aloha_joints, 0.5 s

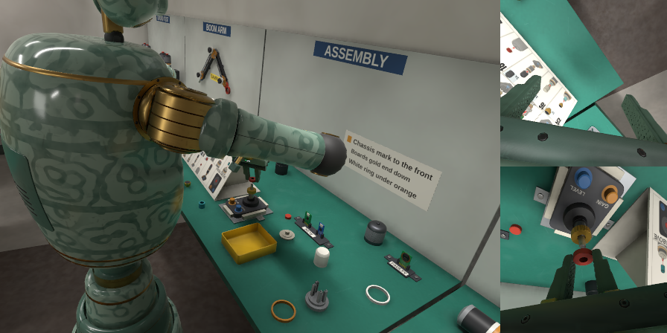R joints 78 30 -95 114 74 -86 90, 452 -55 129, 37 17 -91, -43 90 0, 25. L joints 72 77 -74 112 114 -103 92, 401 400 180, 0 1 -100, -42 91 1, 110. Torso joints 370. Base. Camera -241 -685 623, 66 61 -44, 71 -70 8
[1.248, 1.337, -1.290, 1.952, 1.993, -1.801, 1.599, 1.00, 1.362, 0.523, -1.663, 1.983, 1.286, -1.502, 1.568, 0.22, 0.370, 0.000, 0.000, 0.000]

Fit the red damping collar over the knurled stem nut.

[1.248, 1.337, -1.290, 1.952, 1.993, -1.801, 1.599, 1.00, 1.336, 0.515, -1.670, 1.962, 1.252, -1.483, 1.559, 0.19, 0.370, 0.000, 0.000, 0.000]
